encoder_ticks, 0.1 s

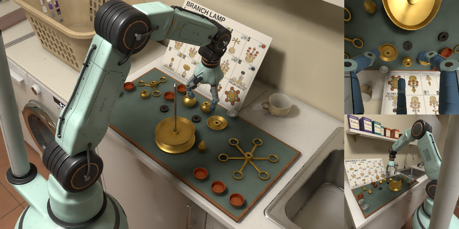R joints 6 19 96 6 57 -74, 492 -27 145, 2 8 -100, 43 90 8, 79, tips 0 -54 147, 38 22 147, -38 22 147. Torso joints 291. Base. Camera -315 -627 1014, 53 49 -69, 68 -73 0
2111,2265,3144,2118,2699,1212,79,0,-54,147,38,22,147,-38,22,147,291,0,0,2048

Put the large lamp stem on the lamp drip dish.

2048,2307,3125,2090,2679,1310,70,0,-44,147,37,21,147,-36,20,147,291,0,0,2048
